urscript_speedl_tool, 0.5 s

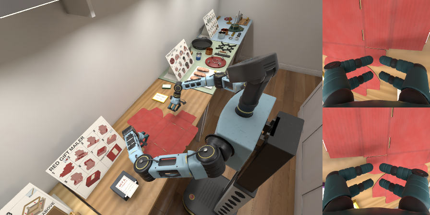R 36 993 890, -20 94 -27, -58 -34 -74, 10, tips 19 -13 109, 19 13 109, -19 13 109, -19 -13 109. L -195 993 602, 22 94 25, -59 33 -74, 10, tips 19 13 109, 19 -13 109, -19 -13 109, -19 13 109. Base. Camera 1059, -5 73 69, 100 7 0

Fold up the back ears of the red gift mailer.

speedl(in_tool([-0.020, -0.020, 0.040, -0.02, 0.00, 0.01]), a=5) # right
rq_move(234) # right
set_thumb([0.000, 0.000, 0.000]) # right
set_index([0.000, 0.000, 0.000]) # right
set_middle([0.000, 0.000, 0.000]) # right
set_ring([0.000, 0.000, 0.000]) # right
speedl(in_tool([-0.019, 0.022, 0.040, 0.02, -0.01, 0.00]), a=5) # left
rq_move(233) # left
set_thumb([0.000, 0.000, 0.000]) # left
set_index([0.000, 0.000, 0.000]) # left
set_middle([0.000, 0.000, 0.000]) # left
set_ring([0.000, 0.000, 0.000]) # left
set_base([0.000, 0.000, 0.000])
